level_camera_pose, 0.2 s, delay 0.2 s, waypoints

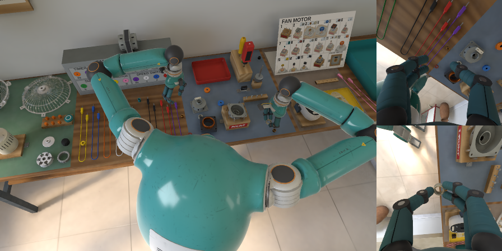R 343 897 572, -2 100 4, -15 -4 99, 16, tips 0 -19 145, 12 14 145, -12 14 146. L -67 881 693, -4 100 -5, 70 6 71, 42, tips 0 30 146, 12 -29 147, -12 -29 147. Base. Camera 1068, -1 85 52, 100 1 0
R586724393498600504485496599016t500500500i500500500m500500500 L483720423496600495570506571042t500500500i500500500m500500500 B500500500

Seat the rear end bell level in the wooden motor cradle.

R602720374497600506485493599000t500503499i500498500m500497499 L500722424494600493580509560057t500507500i500493500m500493500
